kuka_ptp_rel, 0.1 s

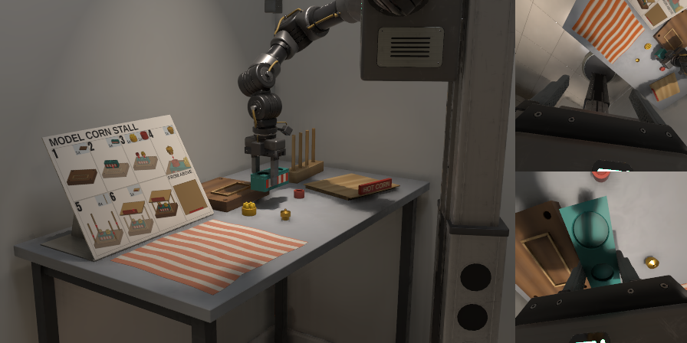R joints 70 49 -113 108 -56 -23 82, 386 -336 78, 0 1 -100, -89 46 1, 50. L joints 134 12 -85 129 -70 41 -143, 312 57 545, 0 0 -100, 0 -100 0, 110. Torso joints 905. Base. Camera 144 1375 519, 15 -96 -23, -99 -15 0

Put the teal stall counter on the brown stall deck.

R: PTP_REL {A1 0.85, A2 -0.78, A3 0.28, A4 -4.76, A5 -0.02, A6 3.41, A7 -4.03}
R: GRIP(38.3)
L: PTP_REL {A1 0.00, A2 0.05, A3 -0.01, A4 0.02, A5 -0.01, A6 0.01, A7 -0.04}
